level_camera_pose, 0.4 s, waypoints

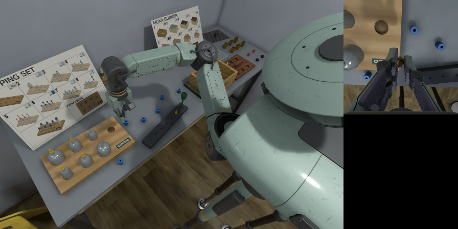R -139 655 484, 1 100 0, 70 0 72, 9. Base. Camera 1610, 9 79 61, 99 -11 0
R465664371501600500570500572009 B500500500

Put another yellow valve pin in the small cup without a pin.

R442660362500600500570500572007
